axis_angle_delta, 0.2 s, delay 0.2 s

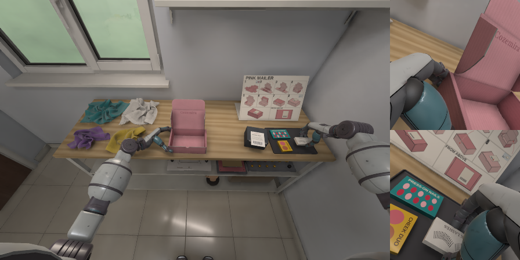R 660 -642 821, -1 -1 -100, 100 -1 -1, 44, tips 22 25 153, 30 89 154, 6 89 155. L 664 148 798, 2 -89 -46, -100 -2 0, 119, tips 21 21 147, 30 -136 150, 6 -130 154. Base. Head 1 50. Camera 143 1 1514, 64 1 -77, 2 -100 0

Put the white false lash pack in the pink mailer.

right position: -0.5 4.9 7.4; rotation: 0.12 0.02 0.99 3.0; gripper: 2.9; thumb: 0.1 1.6 -0.3; index: 0.0 -1.0 -0.2; middle: 0.0 -0.6 -0.1
left position: 0.0 0.0 0.0; rotation: 0.83 -0.24 0.50 0.1; gripper: 11.8; thumb: -0.1 -0.9 0.2; index: -0.1 1.3 0.4; middle: 0.0 0.7 0.0
base: 0.0 0.0 0.0
